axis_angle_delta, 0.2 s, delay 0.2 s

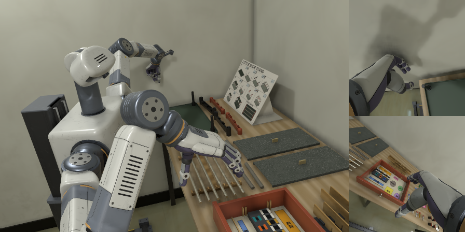R 411 -326 1184, 5 3 -100, 95 29 6, 96, tips 15 -12 123, 21 106 124, 4 106 125, -13 107 122, -28 104 102. L 132 892 1023, 3 2 -100, 55 -83 0, 34, tips 15 -23 125, 24 -72 126, 6 -71 125, -10 -40 66, -21 -39 60. Base. Camera 411 -841 1572, -10 90 -42, 99 6 -11

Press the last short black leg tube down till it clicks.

right position: 0.0 0.1 0.0
left position: -0.1 0.3 0.2; rotation: 0.04 -0.44 -0.90 0.5; gripper: 6.5; thumb: 0.0 3.3 -0.1; index: -0.8 -3.2 -0.1; middle: -0.1 2.8 -4.4; ring: 0.0 0.0 -0.1; little: 0.0 0.0 0.0
base: 0.0 0.0 0.0
